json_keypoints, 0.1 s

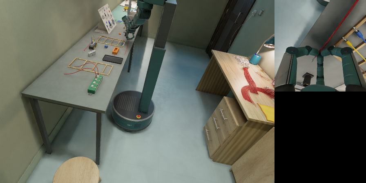R 231 -492 830, 0 0 -100, 99 16 0, 5, tips 0 -13 136, 9 5 135, -7 4 136. Base. Camera -4 1475 1620, 0 -78 -62, -98 -13 16
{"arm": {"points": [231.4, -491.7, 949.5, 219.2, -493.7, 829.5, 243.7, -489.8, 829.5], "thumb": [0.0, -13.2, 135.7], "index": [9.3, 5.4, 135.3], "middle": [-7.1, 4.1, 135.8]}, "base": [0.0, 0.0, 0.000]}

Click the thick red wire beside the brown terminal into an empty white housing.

{"arm": {"points": [230.9, -489.5, 953.2, 221.6, -493.6, 833.2, 241.3, -490.5, 833.2], "thumb": [0.0, -10.7, 134.8], "index": [7.0, 4.4, 133.7], "middle": [-4.4, 2.5, 133.6]}}
